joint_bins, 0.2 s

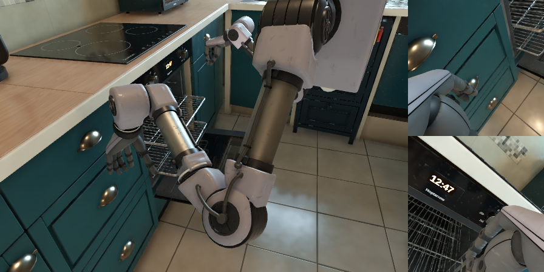R joints 10 8 123 4 -80 4, 531 -303 811, 27 -2 -96, 96 -1 27, 0, tips 15 41 124, 21 51 125, 5 50 125, -11 51 122, -29 52 109. L joints -7 40 133 38 -97 23, 365 354 744, -31 0 -95, -95 8 31, 96, tips 15 12 123, 26 -105 124, 5 -106 125, -16 -106 122, -40 -102 103. Torso joints 284. Base. Camera -92 728 1219, 45 -69 -56, -85 -52 -4

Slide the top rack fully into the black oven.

117 134 125 153 155 109 1 128 128 128 128 129 128 128 128 128 128 128 128 128 128 128 128 129 128 129 129 128 255 128 128 128 128 128 128 128 128 128 128 128 128 128 128 128 128 128 128 128
